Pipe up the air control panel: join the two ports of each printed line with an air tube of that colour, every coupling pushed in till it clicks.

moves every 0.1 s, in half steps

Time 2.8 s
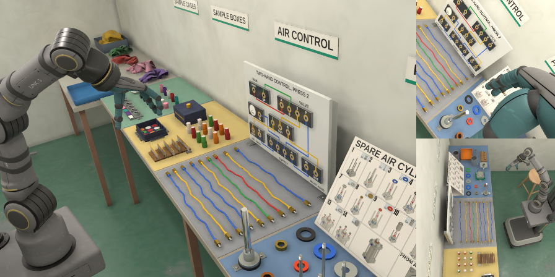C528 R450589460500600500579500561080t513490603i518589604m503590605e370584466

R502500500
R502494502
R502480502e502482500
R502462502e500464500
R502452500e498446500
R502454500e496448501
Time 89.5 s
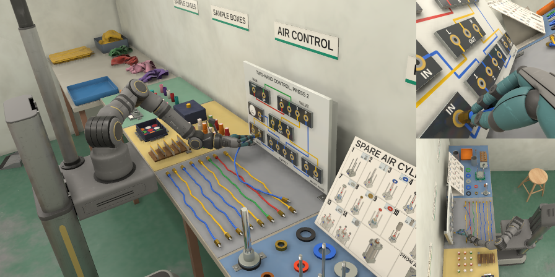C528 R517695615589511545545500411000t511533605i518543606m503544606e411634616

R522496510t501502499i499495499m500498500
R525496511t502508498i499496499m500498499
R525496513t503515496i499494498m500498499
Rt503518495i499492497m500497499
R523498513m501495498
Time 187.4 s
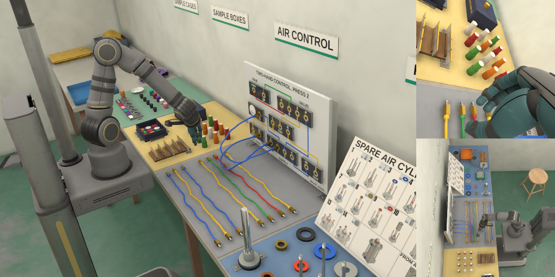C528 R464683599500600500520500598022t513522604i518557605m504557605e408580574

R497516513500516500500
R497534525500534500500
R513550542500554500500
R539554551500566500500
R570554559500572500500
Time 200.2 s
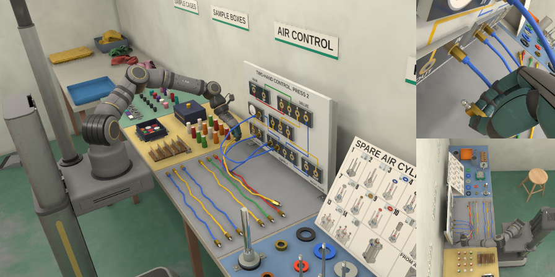C528 R503696621512599508545501411008t512529604i517550605m504549604e415620615

hold
R513496505500502500500
R527494511498504500500
R540494514
R544494515498506500500
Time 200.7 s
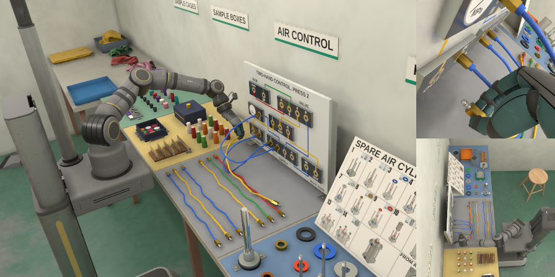C528 R507696623512599507544501410008t512529604i517550605m504549604e418623615

R546494517
R545494517500506498500
R543496518
R536498515
R522498510500500500500
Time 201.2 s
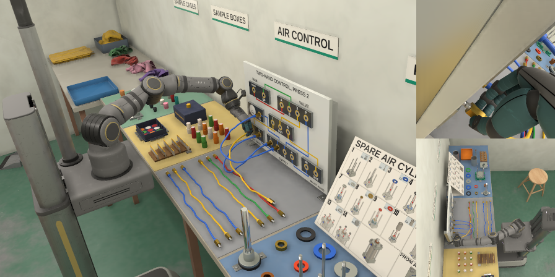C528 R515695627513599506541500409008t512529604i517550605m504549604e428631611

hold
R504498501t505517494i500490497
hold
hold
hold
R502498500t504513495i499492496m500496498
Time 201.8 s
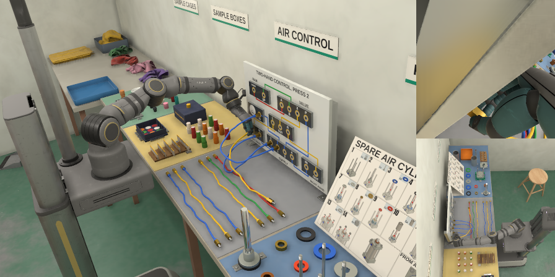C528 R516695627513599505541500409008t512529604i518549605m504550604e430633610

Rt504511496i500493497m500497499
R502496500t504510497i500494498
R502494500t504509497i500495498m500498499
R502492502t504508497
Rt504508498i499495499
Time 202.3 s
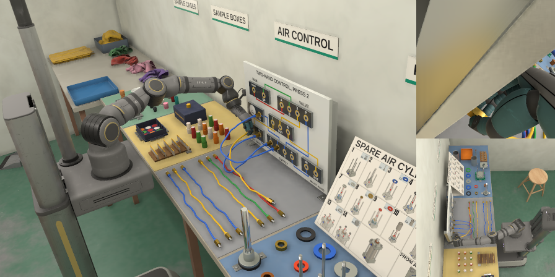C528 R516694628513599505541500409009t513528604i518550605m504550604e430633610

R502492500t503507498
Ri500495499
Rt503506498
hold
Rt502506498
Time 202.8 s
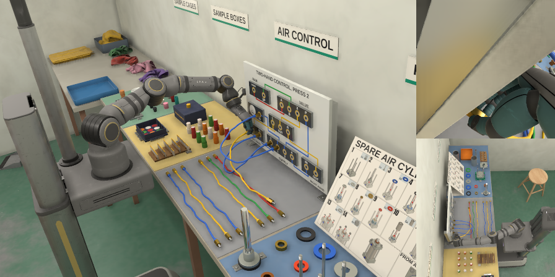C528 R516694628513599505541500409009t514528604i518550606m503550604e430632610

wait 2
Rt502514496i499491497m500496499
R502498502t503523490i499484493m500493497
R505498503t504528486i499481491m500491496
R505498505t504528486i499479491m501489496
R507498505i499479490
R509498504m501490496
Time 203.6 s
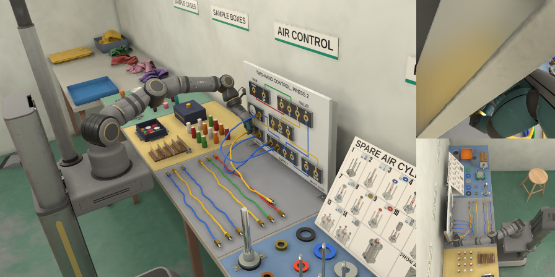C528 R516694628513599505541500409007t513530603i517550606m504550605e431633609

R509498504
R509498504
hold
R509498506
hold
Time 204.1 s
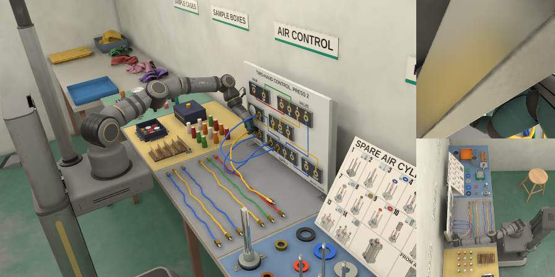C528 R517694628512599505541500409007t512530603i519549605m503550605e433635608

hold
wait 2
R503498504
R496498501
R494498499
R494498499
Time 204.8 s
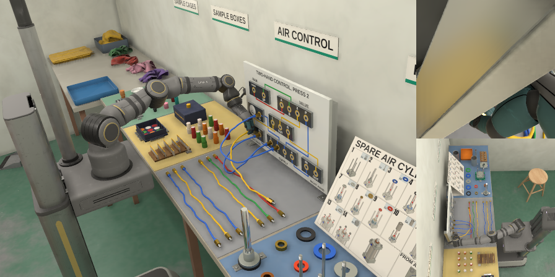C528 R517694628512599505541500409007t513530603i519549606m503550605e431634609

hold
hold
hold
Rt503522490i497484493m501492496
Rt501508498i499495498m500497499
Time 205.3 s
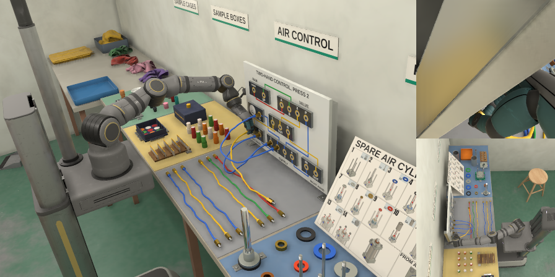C528 R517694628513599506541500409007t514530604i519549606m503549604e431633609

Rt500499500i501500500m500501500
Ri501501500m500502500
Rt500499500i501502500m500502500
Rt500498500i500502500m500503500
Rt499495499i500506499m500506500
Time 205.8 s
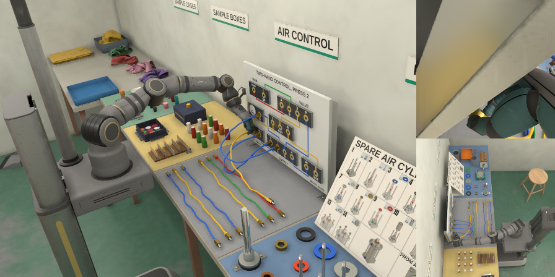C528 R516693628513599506541500409012t514527604i520553606m503551605e430633609

Rt499495500
Ri499503500
Rt499498501m500501501
Ri499500500
hold
Ri499500500
hold
R502500498502500498500
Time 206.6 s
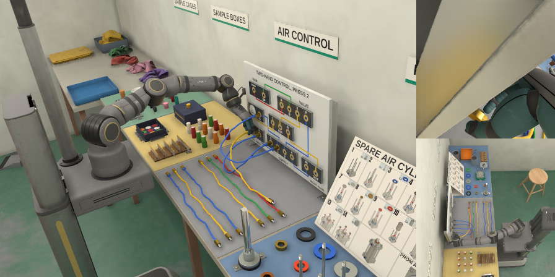C528 R516693628513599506541500409022t513522605i518557606m503556605e430633609

R500500498510500490500
R495500495522502479500
R491502494532504469500
R488502490539504463500
R487504488544504458500
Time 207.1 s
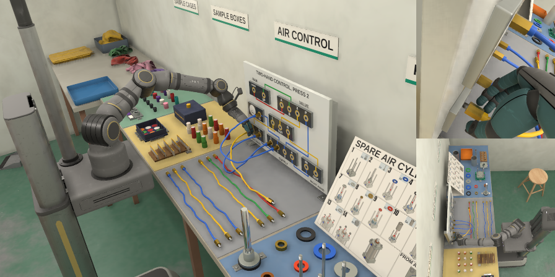C528 R516694628529593523541509409022t513522605i518557606m503556605e421624614

R487504488546506458500
R485506489546508458500
R488506490547510460500
R488506490547512460500
R490506490547514461500
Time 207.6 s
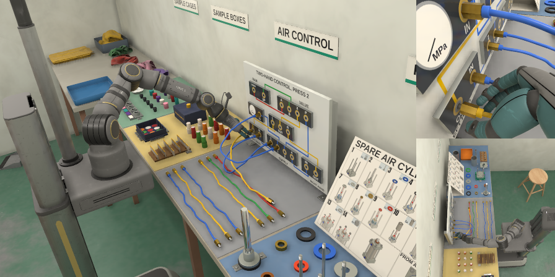C528 R514694627555569547540527413022t513522605i518557606m503556605e409618617

R490506492547516463500
R490506492548520467500
R491506494551522469500m500501500
R491506494551524471500
R491506494551524473500
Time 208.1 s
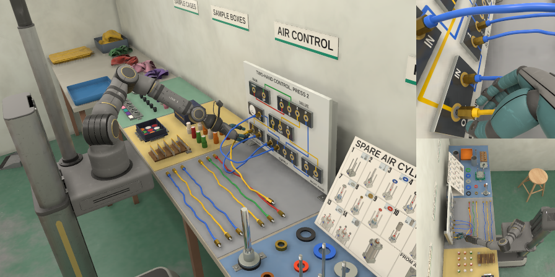C528 R512694626575535556537548420022t513522605i518557606m503557605e403621619

R491508496550524473500
R493506495544522476500
R495506495537518480500
R497504496524512489500
R498502498513506493500
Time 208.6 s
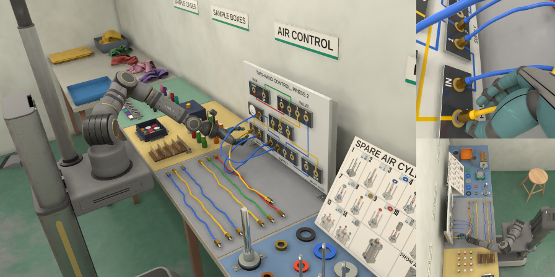C528 R511695626585509551535563431022t513522605i518557606m503557605e400627621

hold
hold
hold
R502502498502500502500t500503500i500496500m500496500
R502504498t500505500i500494500m500494500
Rt500505500i500494500
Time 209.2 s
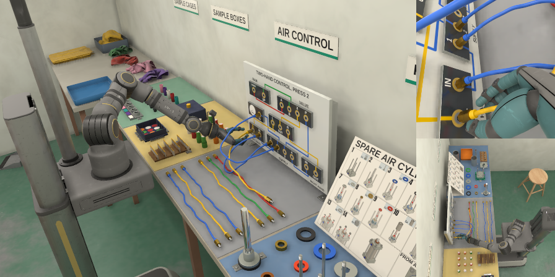C528 R511695626586508551535564432020t513523605i518555606m503555606e400627621

Rt500505500i500494500m500494500
Rt500505500i500494500m500494500
R500500498t500505500i500494500m500494500
Rt500505500i500493500m500494500
Rt500505500i500492499m500494500
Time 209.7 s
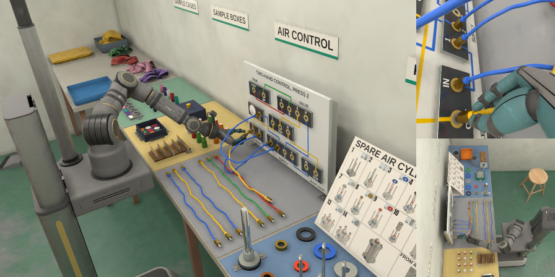C528 R511695626585508551535565432003t513531605i518547606m503545606e401627621

Rt500505500i500492498m500494500
R502496500t500506500i500492498m500494500
R506494501i500495498m500497499
R511492504t501508497i499492497m501497498
R517494505t502513495i498489496m501495497
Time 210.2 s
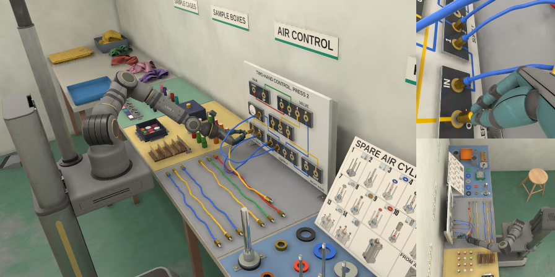C528 R511695626585508551535565432000t512534606i519542605m503541606e401627621

R520494506t502515494i498488495m501493497
R522496508
R522496510
R522498508i496494497
R522500508
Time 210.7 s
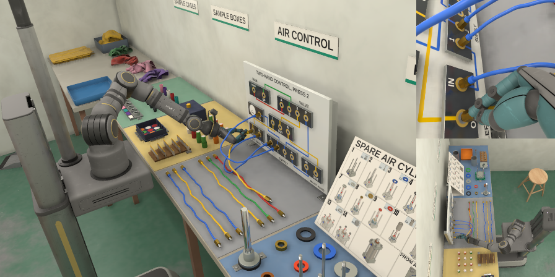C528 R512694626585508551535565432000t511539603i520537604m503539605e402627621

R522500508t502506498i497497498m500497498
Rt503505499i500497499
Ri501497499m501498499
Ri500497499
hold
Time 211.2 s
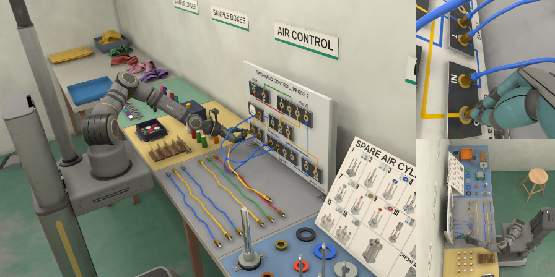C528 R513694628585508552535565432000t511538604i517536603m503539605e402627621

hold
hold
R510500500
R509498502
R509498504
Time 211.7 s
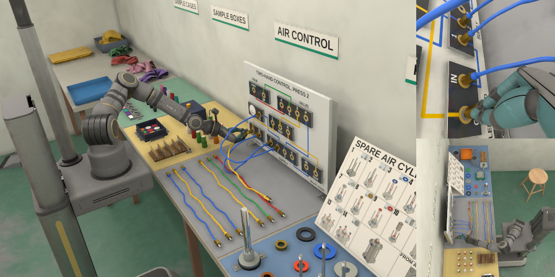C528 R513694628585508552535565432000t510538604i517536603m504539606e402628621

hold
R513498505
R516500507
hold
R515500503
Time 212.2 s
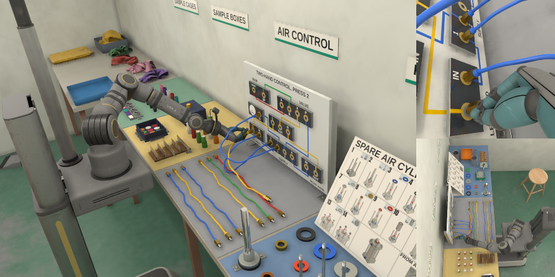C528 R514694629585508552535565432000t510538604i517536603m504539606e401629622

Rt503507498i500497499m500496498
Rt503508497i500496498
Rt504509497
Rt504510496i499495497m501495497
hold
